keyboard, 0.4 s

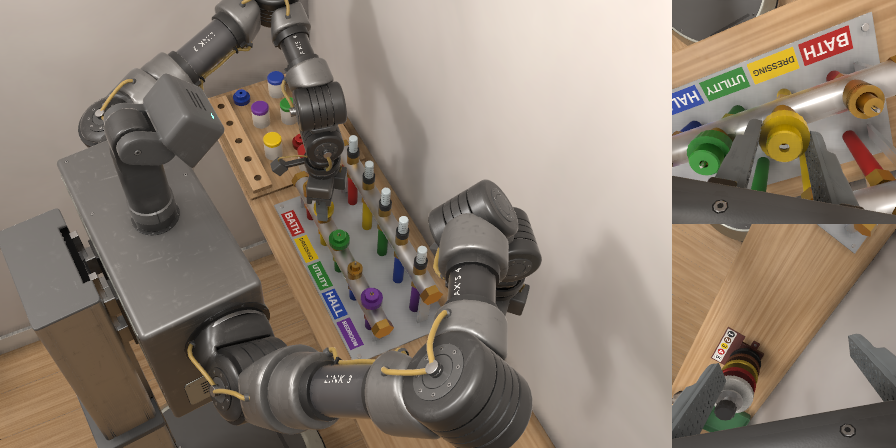R 207 1035 564, 0 100 0, 34 0 94, 110. L -36 1289 979, 1 100 0, 16 0 99, 40. Base. Camera 1422, -1 81 59, 100 1 0

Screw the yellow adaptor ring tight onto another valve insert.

L> d1 f8 x9
